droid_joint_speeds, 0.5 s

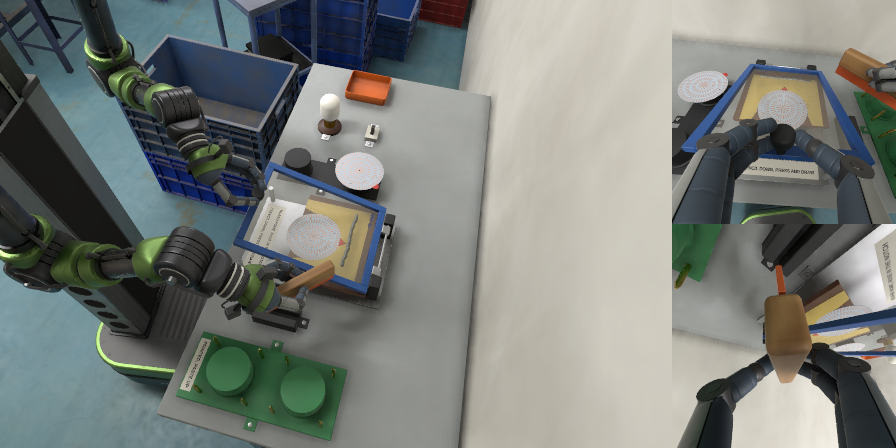R joints 6 -12 131 -4 -63 -120, 522 -203 993, 53 45 -72, -65 76 -1, 15, tips 0 -15 144, 12 18 146, -12 18 146. L joints -40 -25 139 16 -54 100, 400 -6 1005, 78 -11 -61, -14 -99 0, 17, tips 0 18 145, 12 -16 145, -12 -16 146. Torso joints 650. Base. Camera 611 -550 1761, -3 54 -84, 99 10 3

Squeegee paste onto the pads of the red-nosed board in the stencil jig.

[-0.12, 0.19, -0.28, 0.33, 0.15, -0.39, 0.99, 0.000, 0.000, 0.000, 0.000, 0.000, 0.000, 0.000, 0.000, 0.000, -0.14, -0.16, -0.35, -0.03, 0.65, -0.10, 0.98, 0.000, 0.000, 0.000, 0.000, -0.003, 0.002, 0.000, 0.000, 0.000, 0.000, 0.000, 0.000, 0.000]
